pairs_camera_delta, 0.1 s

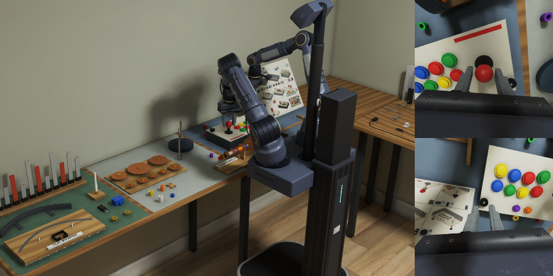R 246 -209 3180, -1 90 44, -53 37 -76, 19. L 110 -73 3040, -1 90 43, -93 15 -33, 42. Base. Camera 1372, 0 -90 -44

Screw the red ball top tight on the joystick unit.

R: position x=+0 y=+0 z=+0 | L: position x=+0 y=+1 z=+0 rotation rx=+0.6 ry=-23.5 rz=-11.4
